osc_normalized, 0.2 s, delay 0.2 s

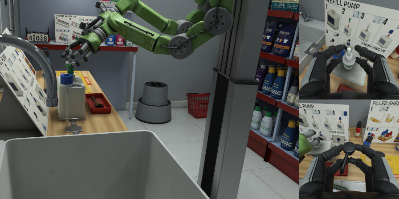R 569 -127 306, 74 18 -64, 24 -97 0, 23, tips 19 -19 146, 18 20 146, -18 5 141, -18 -5 141. L 635 96 233, 71 41 -57, 50 -87 0, 25, tips 18 20 147, 18 -20 146, -18 -23 147, -18 22 147. Base. Camera 538 1360 490, -18 -94 -31, -98 16 8

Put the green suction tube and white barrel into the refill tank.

[0.000, 0.000, 0.000, 0.000, 0.000, 0.000, 0.87, 0.000, 0.000, 0.000, 0.000, 0.000, 0.000, 0.000, 0.000, 0.000, 0.000, 0.000, 0.000, 0.001, 0.004, -0.064, 0.000, 0.000, 0.000, 0.57, 0.000, 0.015, 0.000, 0.000, -0.015, 0.000, 0.000, -0.009, 0.000, 0.000, 0.009, 0.000, 0.000, 0.000, 0.000]
